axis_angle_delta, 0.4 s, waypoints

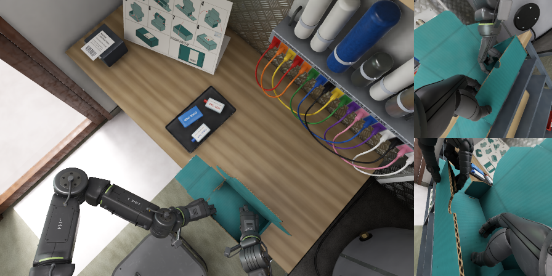R 537 -26 16, 6 0 -100, 72 69 4, 37, tips 13 14 104, 20 64 105, 6 64 105, -8 34 55, -18 33 50. L 461 93 42, 20 -10 -97, -87 45 -23, 13, tips 14 -30 104, 20 -66 105, 5 -47 104, -9 -36 47, -19 -35 43. Base. Camera 492 119 1059, 16 15 -98, 70 -72 0

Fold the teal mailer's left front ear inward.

right position: -0.1 0.0 -1.4; rotation: 0.85 -0.51 -0.14 1.0; gripper: 3.6; thumb: 0.9 0.1 0.1; index: 0.0 -0.1 0.0; middle: 0.0 0.0 0.0; ring: 0.0 0.0 0.0; little: 0.0 0.0 0.0
left position: 0.2 0.0 0.0; rotation: 0.34 -0.92 0.17 0.1; gripper: 0.0; thumb: 0.0 -0.5 -0.1; index: 0.0 -0.3 0.0; middle: 0.0 -0.1 0.1; ring: 0.0 0.0 0.2; little: 0.1 0.2 0.3
base: 0.0 0.0 0.0
